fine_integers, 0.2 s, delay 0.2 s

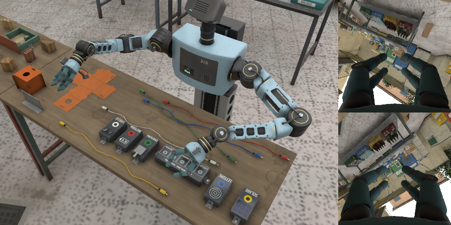R 544 -464 265, 94 10 -32, 10 82 57, 29, tips 19 -23 131, 19 23 131, -19 23 131, -19 -23 131. L 582 183 200, 86 -38 -33, 21 87 -44, 30, tips 19 23 131, 19 -23 131, -19 -23 131, -19 23 131. Base. Camera 1138 559 1194, -57 -40 -72, -57 82 0
54391,-46424,26461,5051,18602,5080,2941,1858,-2301,13103,1857,2260,13090,-1857,2261,13090,-1857,-2266,13090,58196,18314,20041,-694,19560,-5974,2978,1858,2291,13098,1857,-2307,13136,-1857,-2308,13135,-1857,2310,13136,0,0,0

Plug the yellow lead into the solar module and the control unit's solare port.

57411,-51350,20532,10558,18366,4181,2990,1858,-2341,13115,1857,2263,13128,-1857,2263,13128,-1857,-2264,13127,58204,15162,11684,-8271,22414,-7720,3000,1858,2288,13033,1857,-2281,13148,-1857,-2281,13148,-1857,2280,13148,-14,12,0
